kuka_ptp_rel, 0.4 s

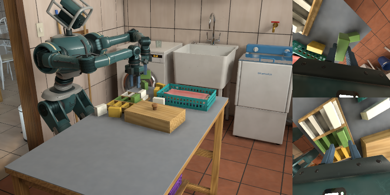R joints 91 5 -85 77 -91 96 -10, 474 41 128, 1 -1 -100, 99 -15 1, 41. L joints 104 67 -100 115 -83 91 -106, 404 297 134, 0 0 -100, -45 89 0, 27. Torso joints 348. Base. Camera 1373 -1424 693, -46 82 -35, 87 48 -1

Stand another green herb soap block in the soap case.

R: PTP_REL {A1 -0.63, A2 11.61, A3 0.67, A4 10.42, A5 0.55, A6 0.35, A7 13.03}
R: GRIP(43.8)
L: PTP_REL {A1 -0.84, A2 -7.31, A3 0.74, A4 0.10, A5 0.74, A6 -1.07, A7 21.45}
L: GRIP(0.4)
